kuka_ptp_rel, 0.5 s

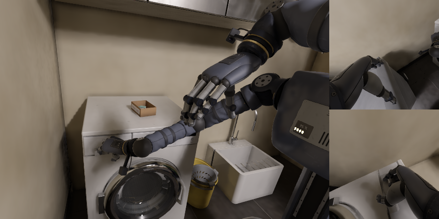R joints 41 32 -47 71 -19 -73 60, 680 -417 751, 15 -58 -80, 81 -39 43, 28, tips 15 17 124, 15 76 125, 7 43 74, -10 40 66, -21 39 59. L joints 114 17 -81 104 79 -97 85, 482 -17 1101, 0 0 -100, -100 0 0, 96, tips 15 12 123, 21 -106 124, 4 -106 125, -13 -107 122, -28 -104 102. Torso joints 608. Camera 704 273 1230, -35 -87 -34, -94 34 9

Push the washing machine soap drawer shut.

R: PTP_REL {A1 1.82, A2 -4.78, A3 -0.31, A4 5.09, A5 -1.54, A6 -9.07, A7 -3.26}
R: GRIP(71.9)
R: SET_thumb({thumb_x 0.4, thumb_y -26.2, thumb_z -0.7})
R: SET_index({index_x 1.1, index_y 27.6, index_z -2.3})
L: PTP_REL {A1 -0.01, A2 0.12, A3 0.01, A4 0.10, A5 0.00, A6 -0.02, A7 0.03}
